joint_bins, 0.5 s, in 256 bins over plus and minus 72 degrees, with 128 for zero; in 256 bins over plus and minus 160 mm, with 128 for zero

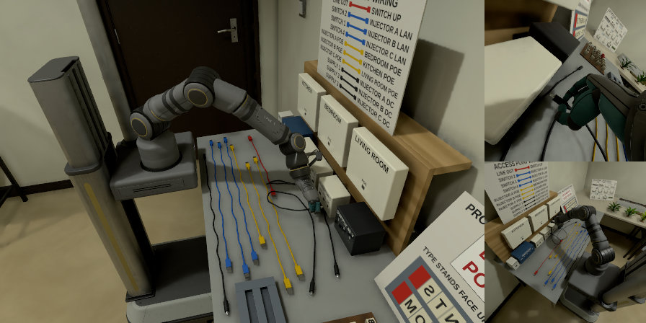R joints 39 52 20 86 -76 45 123, 522 -295 778, 16 -1 -99, -2 -100 0, 1, tips 14 29 90, 15 48 92, 6 37 54. Torso joints 496. Base. Camera 232 -929 1455, 10 81 -58, 98 -17 -7

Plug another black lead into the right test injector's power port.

127 131 129 121 131 131 125 0 128 128 128 128 128 128 128 128 128 128 128 128 128
